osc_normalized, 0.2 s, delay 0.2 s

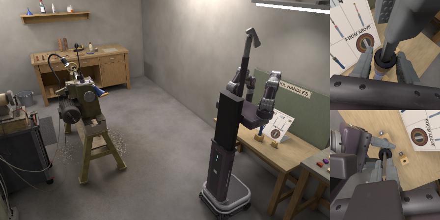R 440 69 368, 5 12 -99, 95 -31 1, 10. L 441 66 275, 54 -62 -57, -76 -65 -1, 47. Base. Camera -1439 -1228 1524, 42 76 -49, 88 -48 0

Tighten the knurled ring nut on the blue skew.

[0.004, -0.008, 0.000, 0.010, 0.005, -0.654, 1.00, 0.000, 0.000, 0.000, 0.000, 0.000, 0.000, -0.01, 0.000, 0.000, 0.000]
